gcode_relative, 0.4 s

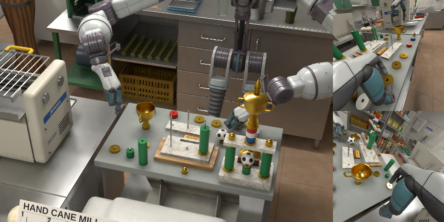R 649 -409 137, 0 -1 -100, 74 67 -1, 58, tips 21 4 153, 21 111 155, 8 54 92. L 485 78 11, -27 -27 -93, -72 69 1, 20, tips 24 -29 133, 25 -85 135, 9 -54 87. Base. Camera 2157 236 1273, -78 -22 -58, -27 96 0

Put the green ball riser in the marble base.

T1 G91 G1 X0.0 Y0.0 Z0.0 A0.0 B0.0 C0.0 S57.7
T2 G91 G1 X29.9 Y-38.9 Z55.4 A-0.1 B-0.1 C7.9 S18.1
T2 M100 (thumb) 0.1 2.0 1.2
T2 M100 (index) -0.4 -2.8 1.2
T2 M100 (middle) 0.0 -1.1 -2.5
